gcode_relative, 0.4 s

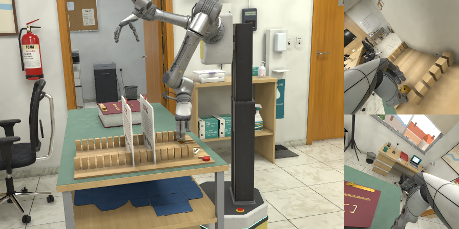R 558 77 1283, 0 0 -100, 100 0 0, 104, tips 9 -10 133, 25 112 135, 7 113 135, -11 113 131. L 248 732 887, 0 0 -100, 1 -100 0, 32, tips 15 -26 134, 26 -75 135, 7 -75 135, -11 -43 71. Base. Camera 212 2231 1333, 5 -97 -23, -100 -4 -3

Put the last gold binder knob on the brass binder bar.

T1 G91 G1 X-0.5 Y-0.4 Z0.3
T2 G91 G1 X-0.3 Y-0.6 Z-10.3 A0.1 B-0.2 C0.1 S32.0
